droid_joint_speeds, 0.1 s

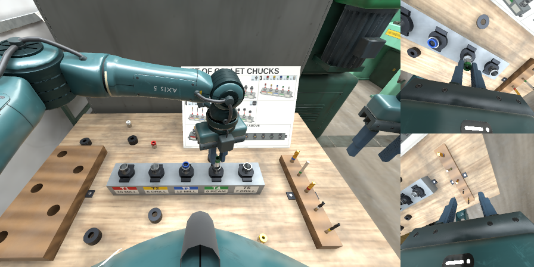R joints 108 82 -91 122 -79 103 -125, 341 -358 231, 0 -1 -100, -25 -97 1, 50. L joints 98 7 -100 94 -82 80 -79, 398 -47 136, 0 0 -100, 27 -96 0, 18. Torso joints 435. Base. Head 0 44. Camera 111 0 507, 72 0 -69, 0 -100 0

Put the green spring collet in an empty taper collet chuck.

[0.00, -0.01, 0.00, 0.00, 0.00, 0.00, 0.00, 0.54, -0.07, -0.01, -0.06, 0.00, -0.07, -0.06, 0.01, 0.92, 0.000, 0.000, 0.000, 0.00, 0.00, 0.00]
